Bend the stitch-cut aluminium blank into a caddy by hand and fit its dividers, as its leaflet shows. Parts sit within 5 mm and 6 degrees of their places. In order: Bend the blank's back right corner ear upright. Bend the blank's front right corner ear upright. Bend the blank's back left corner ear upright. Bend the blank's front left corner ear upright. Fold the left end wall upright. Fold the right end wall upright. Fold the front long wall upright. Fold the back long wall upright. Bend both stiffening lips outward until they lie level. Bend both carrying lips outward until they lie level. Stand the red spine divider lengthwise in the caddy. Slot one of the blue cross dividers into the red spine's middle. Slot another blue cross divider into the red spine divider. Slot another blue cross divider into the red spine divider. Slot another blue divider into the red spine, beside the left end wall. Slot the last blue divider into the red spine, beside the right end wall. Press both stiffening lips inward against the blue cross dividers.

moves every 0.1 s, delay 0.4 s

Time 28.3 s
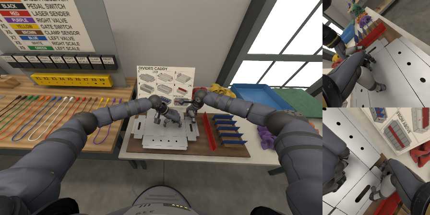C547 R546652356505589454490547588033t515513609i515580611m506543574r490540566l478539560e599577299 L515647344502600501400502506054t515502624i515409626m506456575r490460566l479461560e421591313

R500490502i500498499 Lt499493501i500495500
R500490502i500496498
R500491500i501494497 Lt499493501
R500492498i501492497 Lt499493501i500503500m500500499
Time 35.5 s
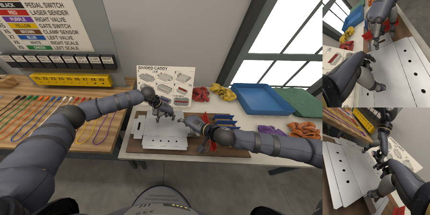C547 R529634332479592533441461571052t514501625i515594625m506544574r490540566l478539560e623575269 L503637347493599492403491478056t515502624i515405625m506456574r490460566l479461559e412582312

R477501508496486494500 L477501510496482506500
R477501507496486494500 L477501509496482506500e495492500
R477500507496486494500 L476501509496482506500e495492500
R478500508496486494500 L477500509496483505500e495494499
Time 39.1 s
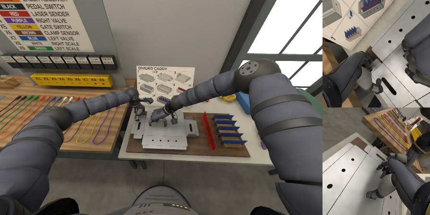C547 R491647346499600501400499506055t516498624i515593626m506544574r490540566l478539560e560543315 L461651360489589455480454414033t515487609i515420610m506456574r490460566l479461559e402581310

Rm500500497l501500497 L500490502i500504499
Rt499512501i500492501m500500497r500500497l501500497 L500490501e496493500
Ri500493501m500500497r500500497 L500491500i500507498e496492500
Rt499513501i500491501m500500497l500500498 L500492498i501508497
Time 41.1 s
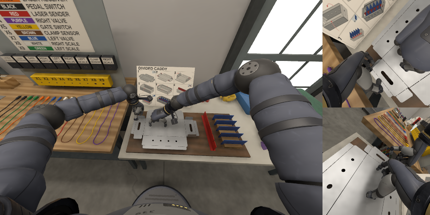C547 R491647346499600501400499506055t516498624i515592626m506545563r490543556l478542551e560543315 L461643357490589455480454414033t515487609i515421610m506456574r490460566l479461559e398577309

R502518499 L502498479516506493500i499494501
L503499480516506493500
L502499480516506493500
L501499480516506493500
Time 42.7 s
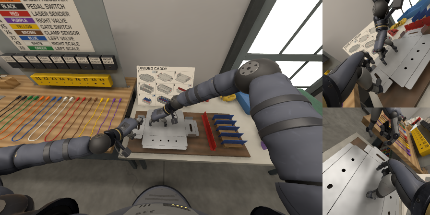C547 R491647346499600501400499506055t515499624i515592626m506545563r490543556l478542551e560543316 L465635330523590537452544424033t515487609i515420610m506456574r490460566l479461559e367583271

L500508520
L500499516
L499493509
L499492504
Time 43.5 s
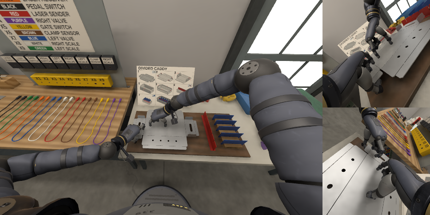C547 R491647346499600501400499506055t516499624i515592626m506545563r490543556l478542551e560543315 L466650333525588539452547426034t515487610i515420610m506456574r490460566l479461559e371592270

L500492509t499496498
L500493511
L500495511t499495497
L500497509
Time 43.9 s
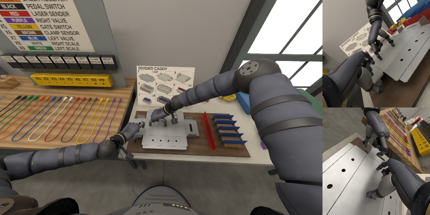C547 R491647346499600501400499506055t516499624i515592626m506545563r490543556l478542551e561543315 L466646334525588540452547426036t516489611i515420610m506456574r490460566l479461559e370590270

L500499507t498495497
Lt497495497
Lt496495497
Lt496495498
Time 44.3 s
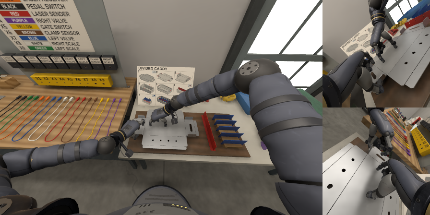C547 R491647346499600501400499506055t515499624i514592626m506545563r490543556l478542551e561543316 L466644336526588540452547426035t517489610i515420610m506456574r490460566l479461559e370589272

Lt496495498
hold
Lt496496498
hold
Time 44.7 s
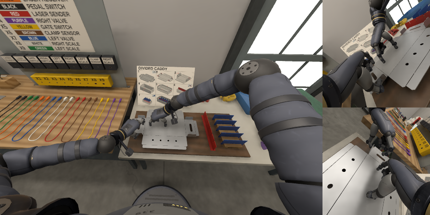C547 R491647347499600501400499506055t515499624i514592626m506545563r490543556l478542551e560543316 L466643337526588540452547426034t518487609i515420610m506456574r490460566l479461559e370589273

R502518499 Lt495496499
Lt496497499
hold
Lt496497499
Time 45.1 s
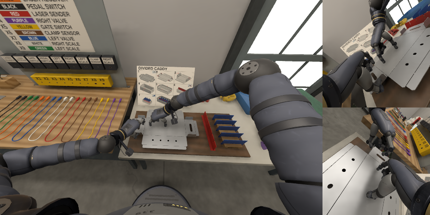C547 R491647347499600501400499506055t515499624i514592626m506545563r490543556l478542551e560543316 L466643337526588539452547426033t517486608i515420610m506456574r490460566l479461559e370589273

R502510499t500514501r500500501e503508501 L499496501
R502495499t500508501i501495500m500499505r500500503l501498502e507497499 L498485494
R511486499t501500500i501501500m500500506r500498507l501497505e518491496 L491481500499502501500t497498500
R528483499t500491499i500508499m500498508r500497508l501498508e534492493 L480485516497506502500t500501501
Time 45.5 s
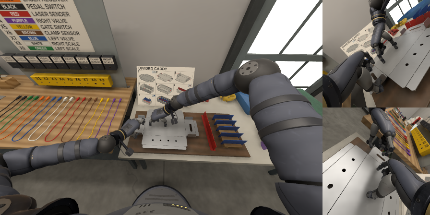C547 R491647347499600501400499506055t515499624i514592626m506545563r490543556l478542551e560543316 L466643337526588539452547426033t516486609i515420610m506456574r490460566l479461559e370589273

R541491497m500500507r500498506e540496491 L473494528495509503500t502503501
R543503498500501500500r500499503l500500503e537503491 L471504534495510504500t503503501
R532513499r500500502l500500501 L476518529496508503500
R515518500m500500501 L486531516
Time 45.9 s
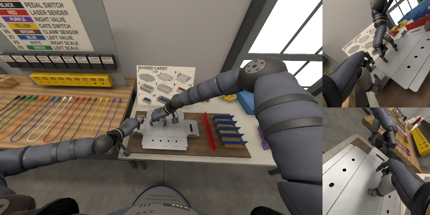C547 R493644345500600500400500506044t515507625i515588626m506544567r490542559l479540553e565541313 L465637335526589539451546426030t513484608i515420610m506456574r490460566l479461559e368584270

R503519500 L494536504
R499517500 L498532499
R501518499 L503522500
R501518499 L509512502
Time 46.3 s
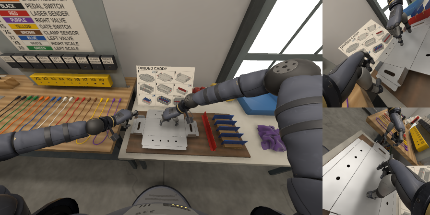C547 R509644344500600501400500507055t515499624i515595626m506544574r490540565l479539559e579542310 L453639348526592530440539431033t515486609i515420610m506456574r490460566l479461559e366574274

Rt500503501i501502500 L512505503
Rt500504501 L513503502
L510498502
Rt499505501i501503499 L505490502
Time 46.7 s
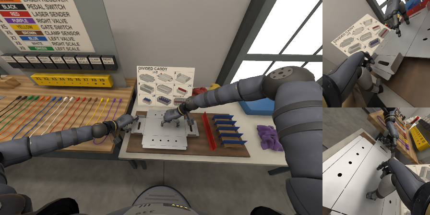C547 R510648346499600501400499507057t515496624i514594626m506544574r490540566l479539559e580547312 L453652350526592530439539431033t515487609i515420610m506456574r490460566l479461559e369583276

L502484502
Rt499506501i501504499 L503482502
Rt499507501 L504482502
Rt498507501 L506482502t500498499
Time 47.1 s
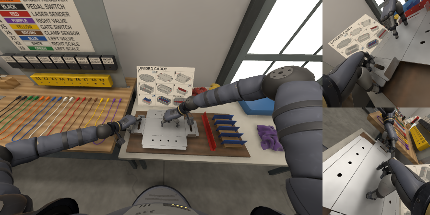C547 R510647345499600501400499507057t516496624i515593626m506544574r490540566l479539559e580546311 L458652349526592530439539431033t515487609i515420610m506456574r490460566l479461559e371585277

Rt498508501i500504500 L508483502
L509484502e500486509
Rt498508501i500505500 L511485502e502489510
Rt498509501i501505500 L513486502t501497498
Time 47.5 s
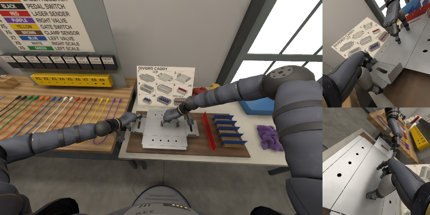C547 R510647345499600501400499507058t516496624i515594625m506544574r490540566l479539559e580546311 L459646349526592530439540431035t515488610i515420610m506456574r490460566l479461559e370581278

L514488502
L515490502
Rt498510501 L517491501t502497498
Rt498510502i501500501 L516494501
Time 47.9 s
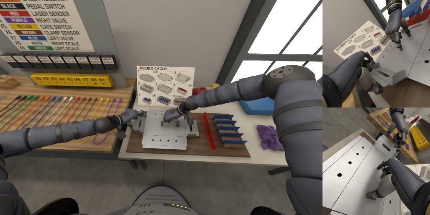C547 R510647345499600501400499507057t515496624i515594625m506544574r490540566l479539559e580546311 L463638349526592530439540431035t514488610i515420610m506456574r490460566l479461559e370576281

Rt498511502 L513497502
R502518499i501499500 L513498502
Rt499509501i500496501 L511499502t503498499
Rt500516501i501487502m500500498r500500498l500501498 Lt504498499
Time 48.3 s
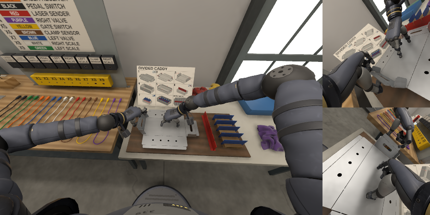C547 R510647345500600501400500507059t515496624i515598625m506544574r490540566l479539559e580545311 L469633348526592530439540431034t514487609i515420610m506456574r490460566l479461559e372576284

Rt500525500i501476502m500500497r500500497l501500497
Rt501528500i502473501m500500497l501501497
Rm500500497r500500497l501501498
Rt501525500i502477501m500500497r500500497l501501498
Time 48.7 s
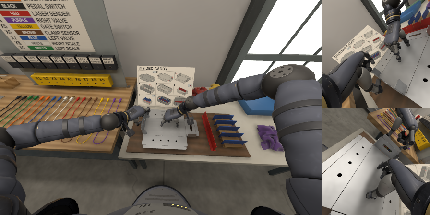C547 R510647345500600501400500507059t515497625i515598626m506544574r490540566l479539559e580545311 L473632348526592530439539431033t514486609i515420610m506456574r490460566l479461559e375577287

Rt500517500i501483500m500500497l500500498 Lt504499500
Rt500509500i501489500m500500497r500500497l500500498
Rt500505500i500493500m500500497l500500498
R504509498t501503500i501495500m500500499 L499496502t504504509i500492512
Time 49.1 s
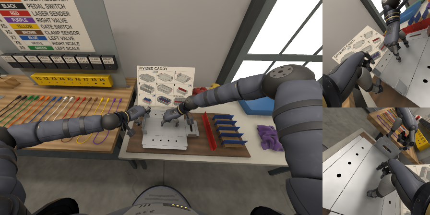C547 R510647346500600501400500507050t515503625i515592626m506544571r490540563l479540556e580545311 L473631348526592530439539431032t515486609i515420610m506456574r490460566l479461559e375577287

R504489498t500499500i500499500m500500503r500500502l500500502 L492484502t503511516i500490515
R508475499500503501500t501492500i501504500m500500506r500501505l500500503 L493478502499504502500t497510514
R513471499502508504500t500489499i500509499m500500506l500499503 L503480499498510505500t499507507i500497504
R520482498503512505500m500500505r500500504l500500502 L512486497497515506500t500504501i500497501e508463520
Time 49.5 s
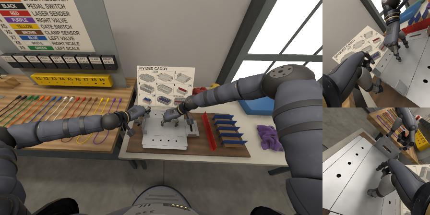C547 R510647346500600501400500507047t515505625i515590626m506544567r490540559l479540554e580545311 L473631348526592530439539431033t515486609i515420610m506456574r490460566l479461559e375577287

R525494500503514506500r500500502l500500502 L517495499496517507500t500503500
R527501501503515506500t500499500r500500502 L518500501496517508500
R526502500503515506500l500500502 L518502500496517508500
R523501499503513506500 L515501498497516507500e534453527
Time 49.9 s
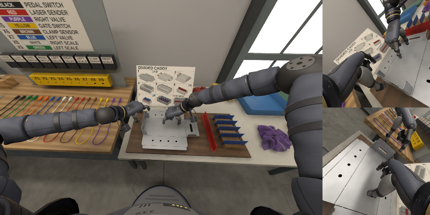C547 R512640344499600501400499510050t515502625i515592626m506543571r490540562l478540556e585538306 L471624347525593528435538434048t516497624i515410625m506456574r490460566l479461559e373567286

R519501498502511505500 L511500499498513505500e529462519
R516501499502509503500l501499501 L510500500498510505500e521480513
R515501500502509503500 L510501500498510505500
R518502500503511505500 L513501499497513505500
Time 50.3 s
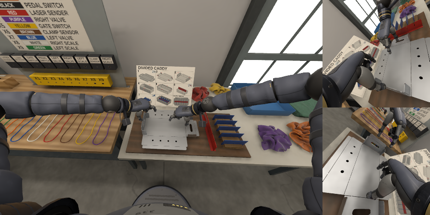C547 R523637343490599508406488533058t515497624i515597625m506543574r490541566l478540558e598539298 L479622346520597516415525454053t515500625i515407625m506456574r490460566l479461559e382549298

R522502499503513506500 L516501498496516506500
R526502499503515506500 L520501497497517507500
R527502499503516506500 L520503497497517507500
R526502499504515506500 L518511498497517507500
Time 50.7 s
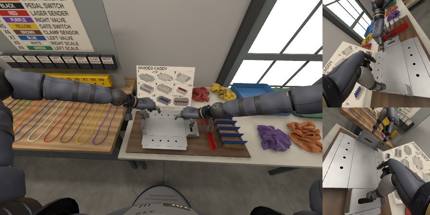C547 R531638344486598513413481546058t515497624i515597625m506543574r490541566l479539559e608543292 L484622346514598511407517469053t515500625i515407625m506456574r490460566l479461559e391540305

R524502499504514506500 L515521499497515506500e526516515
R521502499503513506500 L508533499498509504500e520518511
R518501500502511505500 L502540500e512523505
R513500499502508503500 L500533500e504520501
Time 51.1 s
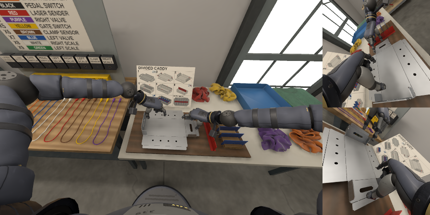C547 R541638343481596522428471563058t515497624i515597625m506543574r490541566l479539560e619551280 L491623345506600503401506492053t515500625i515407625m506456574r490460566l479461559e398549311

R507500500502505502500 L499520500e502512500
R503501500 L499509500e501504500
R502501500500501500500
hold
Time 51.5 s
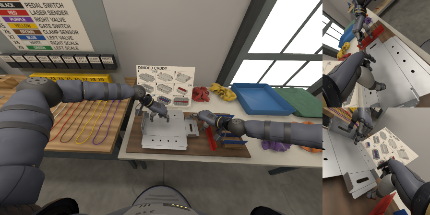C547 R551638343478593530444463574058t515497624i515597625m506543574r490541566l479539560e626560267 L495636344499600499400499506053t515500625i515407625m506456574r490460566l479461559e407557315

L500500500
R499501499t500505500i500495500 L500502500
R499508499t500509497i500488492 L500510500
R499516499t500512491i500487489 L501518500
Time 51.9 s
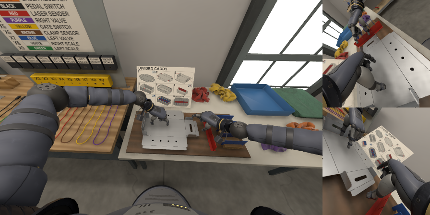C547 R553639343478592532448461576058t515497624i515597625m506543574r490541566l479539560e627562265 L495642344500600500400500506053t515500625i515407625m506456574r490460566l479461559e408561315

R500519500t500511486 L501518500
R500518500t500503494i500497492 L500514501
R500515499t500503493i500498495 L499515499
R500514500t500504498i500496498m500500499 L498519499t499499500
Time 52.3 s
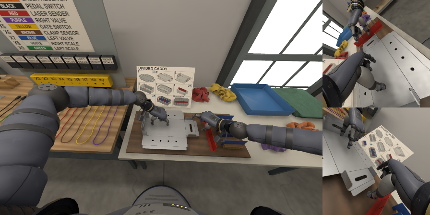C547 R553641343478592533448461576050t515501624i515590624m506543574r490541566l479539560e627563265 L495644345500600500400500506053t515500625i515407625m506456574r490460566l479461559e408562316

R500514502t500502497i500499500m501500500 L497520500
R500513503t500501498i500500499m501500500 L497520500t500497500
R495509503i500501499m500500501 Li499497500
R490504503m499500500 L497520499t499496500
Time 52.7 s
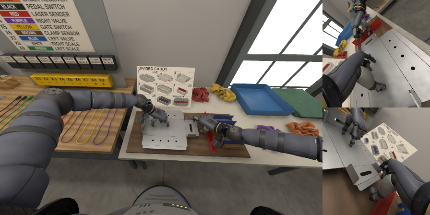C547 R553648343478592533448461576036t515511614i515581612m506543574r490541566l479539560e626570266 L496648346501600501400501506054t515501624i515408625m506456574r490460566l479461559e409566316

R487502504e495499512 Lt499495501
R488501503e496495512 Lt499495501i499496500
R493495503 Lt499494501
R498487503
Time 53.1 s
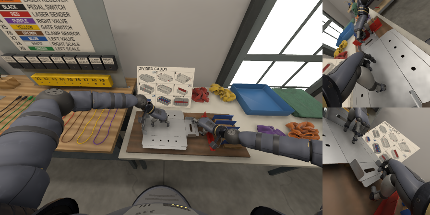C547 R552653343478592533448461576033t515514610i515580610m507543574r490541566l479539560e625574266 L496648346501600501400501506055t516502624i516409625m506456574r490460566l479461559e409567317

R499483503 Li499495499
R498481503 Lt498493501
R496482503
R494483503 Li499495499
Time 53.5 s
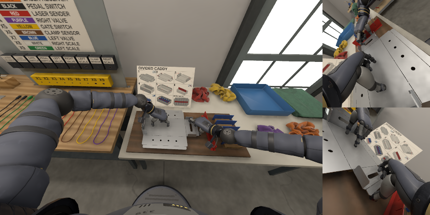C547 R548652343478592533448461576033t515514609i515580610m506543574r490541566l479539560e624572271 L496647346501600501400501506054t515502624i515408626m506456574r490460566l479461559e409566317

R492484503 Lt498492501
R491485503t500502498
R488486503
R486487503 Lt498491501
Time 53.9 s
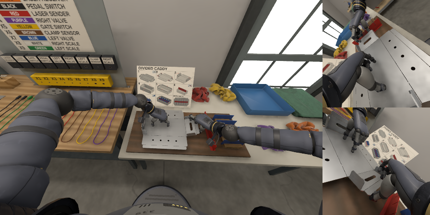C547 R546644344478592533448460576035t515512610i515580610m506543574r490541566l479539560e625567271 L496647346501600501400501506054t515502624i515407625m506456574r490460566l479461559e409566317

R485489504t501503498e493486514 Li500496500
R484491504 Le503507500
R485494503t502503498 Lt498490501
R487496503
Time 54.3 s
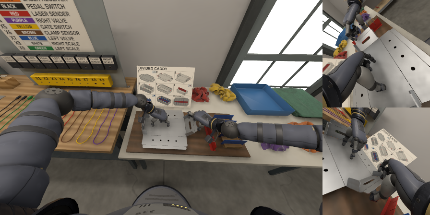C547 R542637344478592533448460575035t514512610i515580610m506543574r490541566l479539560e624562273 L496647346501600501400501506055t515502624i515406625m506456574r490460566l479461559e409566317

R488499503 Lt498490501i500497500
R489499503t503502499
R492500503t504502499
Lt499493501i500502501
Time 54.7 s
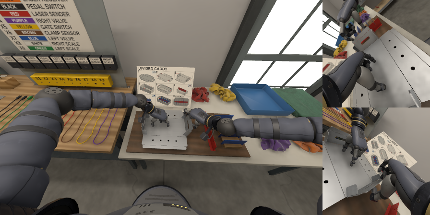C547 R536633344478592533448460575034t514513609i515580610m506543574r490541566l479539560e621558279 L496647346501600501400501506055t515501624i515406625m506456574r490460566l479461559e410565317

Lt500490501i501507501m500500497r500500498l500499498
Rt504501499 Lt500486501i501512501r500500497l501500497
Rt504501500 Lt500480500i501517500m500500497
Rt504501500 Lt500479500i501518500m500500497r500500497l501499497
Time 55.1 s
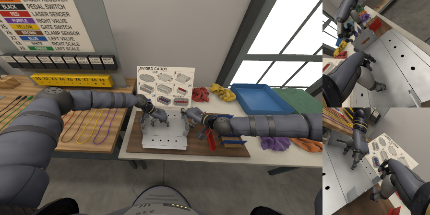C547 R533632345478592533448460575033t513514609i515580610m506543574r490541566l479539560e619557282 L496647346501600501400501506054t515501624i515406626m506456574r490460566l479461559e409565317

Rt504501500 Li501516501m500500497r500500497l501500497
Lt500484501i501513501m500500497
R500501502 L494518499t500488501i501511501m500500498r500500498l500500498
R505493502 L495507499t500492501i500507500m501500500r500499500l500499500
